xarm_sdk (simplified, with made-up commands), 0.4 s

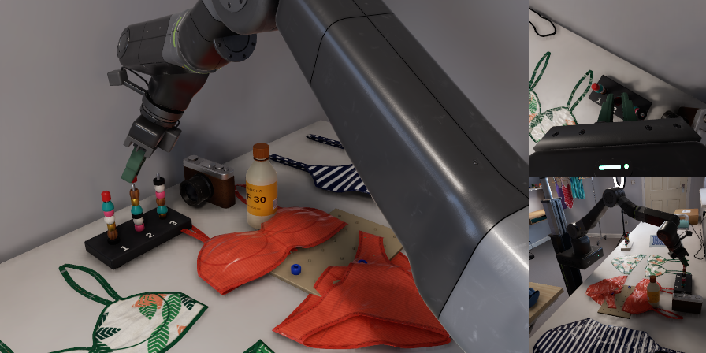R 844 -31 146, 35 35 -87, 70 -71 0, 14. Base. Camera 77 274 526, 70 -55 -45, -62 -78 -1
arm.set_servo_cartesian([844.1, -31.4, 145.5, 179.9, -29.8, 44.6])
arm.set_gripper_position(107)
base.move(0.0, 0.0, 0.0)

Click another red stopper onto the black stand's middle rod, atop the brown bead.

arm.set_servo_cartesian([844.4, -30.2, 131.4, 179.8, -29.9, 44.6])
arm.set_gripper_position(0)
base.move(0.2, 0.1, 0.0)
